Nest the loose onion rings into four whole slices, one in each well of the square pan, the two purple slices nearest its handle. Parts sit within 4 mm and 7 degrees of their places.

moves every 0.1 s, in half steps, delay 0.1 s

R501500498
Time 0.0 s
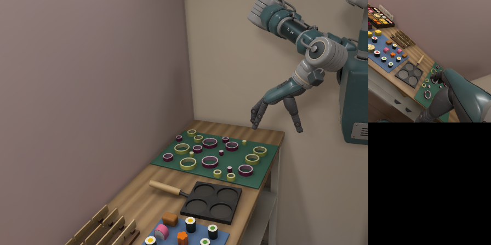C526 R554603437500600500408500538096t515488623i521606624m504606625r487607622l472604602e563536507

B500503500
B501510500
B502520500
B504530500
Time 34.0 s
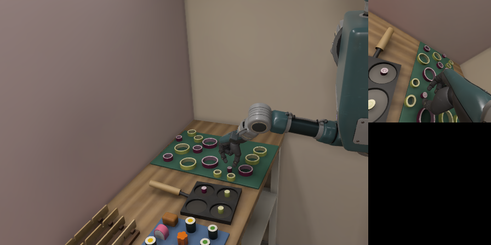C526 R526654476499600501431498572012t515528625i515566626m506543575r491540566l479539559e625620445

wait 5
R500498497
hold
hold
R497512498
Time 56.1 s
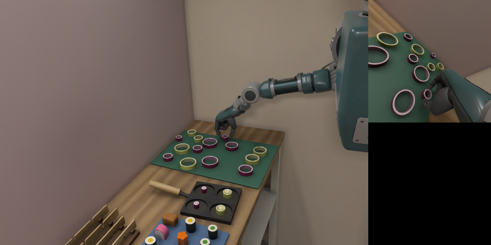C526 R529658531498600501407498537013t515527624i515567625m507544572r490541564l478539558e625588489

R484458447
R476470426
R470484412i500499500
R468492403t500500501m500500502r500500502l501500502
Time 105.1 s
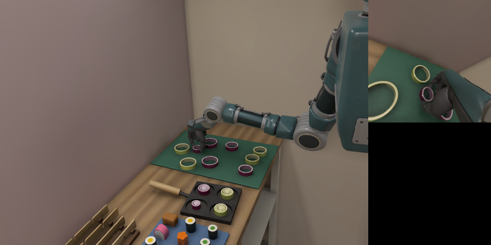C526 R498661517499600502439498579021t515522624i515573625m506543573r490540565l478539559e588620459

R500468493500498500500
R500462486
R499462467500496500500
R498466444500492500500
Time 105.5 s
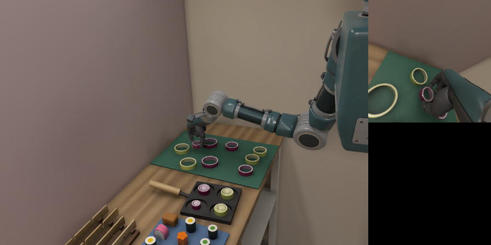C526 R498654515499600502438498578021t515522624i515573625m506543573r490540565l478539559e589620459

R497474422500488500500
R498486407500486500500
R497492402500486500500
R496494399500484500500
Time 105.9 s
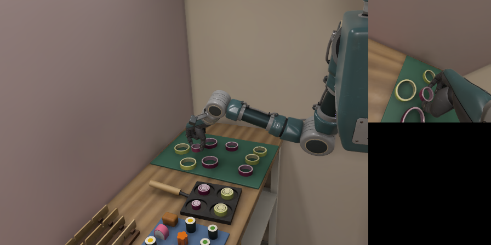C526 R497650498498600502431497572021t515522624i515573625m506543573r490540565l478539559e592622454

R496496399498484499500
R495496400498486499500
R495498400500486500500e509508470
R497500402500484500500
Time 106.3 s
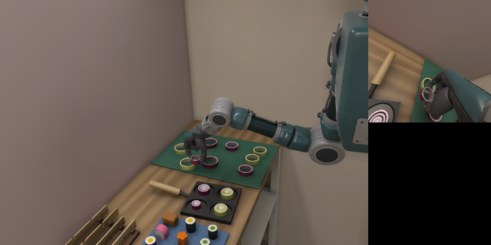C526 R496649476498600502424498564021t515522624i515573625m506543573r490540565l478539559e594625446

R497504402500484500500
R495504400500486500500e507502493
R496506399498486499500e506500499
R496506406500486500500e502500501
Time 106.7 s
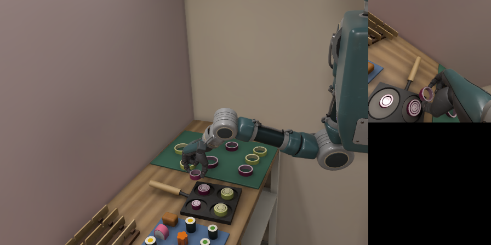C526 R495649454498600502417497555021t515522624i515573625m506543573r490540565l478539559e596626441

R496508413500486500500e498500503
R498506424500488500500e495500497
R498506444500492500500
R500506463497494500500
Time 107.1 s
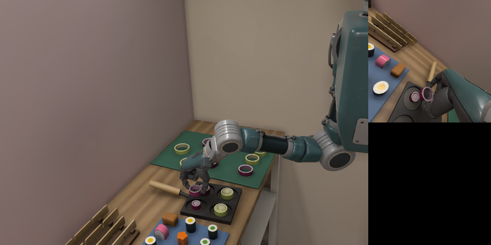C526 R495651437498600502412497547021t515522624i515573625m506543573r490540565l478539559e596626441

R500502483
hold
hold
hold
R501514498
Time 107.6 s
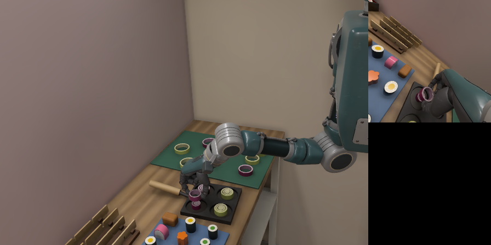C526 R494652434498600500411498545021t515522624i515573625m506543573r490540565l478539559e596627439

R501530498
R501530498
R501522498
R501522498
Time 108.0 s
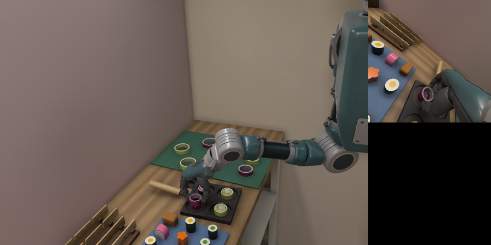C526 R494656434498600500411498545021t515522624i515573625m506543573r490540565l478539559e597627438

R501524498t500501500m500500499r500500499
R502518497i500499500m500500499
R502510497t500499500i500501500m500500501r500500501
Rt500499500i500502500m500500501r500500501
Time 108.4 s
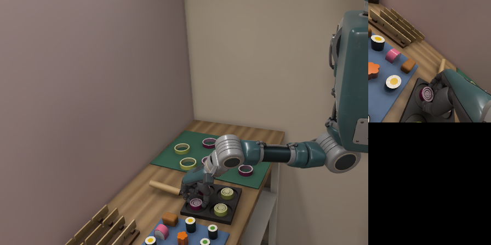C526 R494661434498600500411498545021t515522624i515573625m507543572r490540565l478539559e598627438

Rt500498500
hold
Rt500498500
Rt500498500
R500490497t500497500
R501480498
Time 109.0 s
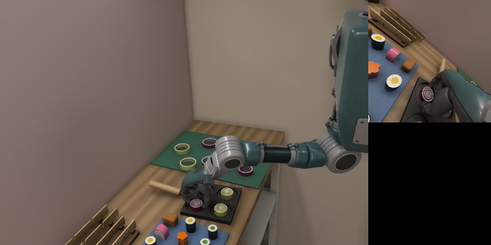C526 R494661434498600500411498545024t515520624i515575625m507543573r490540565l478539559e599627438

R504470501l500500501
R510468507t500497500i500503500m500500501
R523470519t500493500i500507500
R540474534503498500500
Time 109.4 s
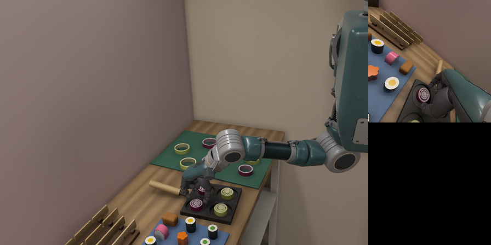C526 R495656435498600500411498545027t514518624i515575625m507543573r490540565l478539559e598627439

R558480546503496500500e555484547
R568486556500496500500e571476556
R572492561500496500500e578468556
R572494561500496500500
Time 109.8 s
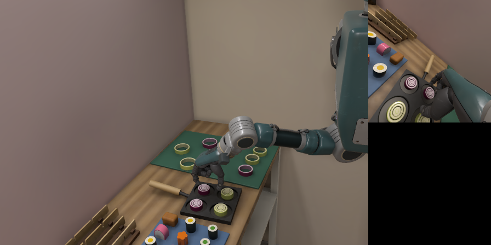C526 R507652445498600501410497544036t514511624i515582625m506543574r490540566l478539560e610623448

R572498561500496500500
R572500561500496500500
R572504561500496500500
R568506559500496500500
